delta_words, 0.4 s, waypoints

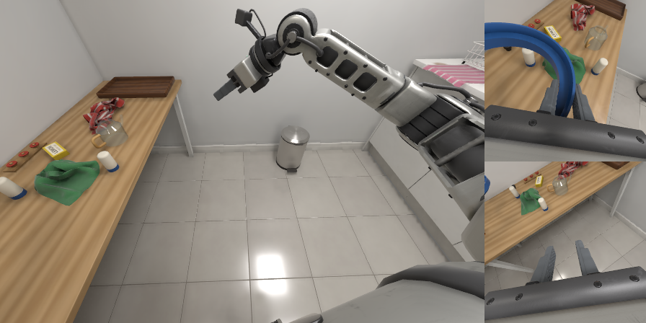R -48 211 446, -70 65 29, 39 0 92, 35. L -631 344 232, -25 59 76, 95 0 31, 23. Base. Camera 575, 0 73 69, 100 0 0

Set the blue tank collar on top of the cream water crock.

R right 0 L right 34 up 95 away 7 cw 7 close 23
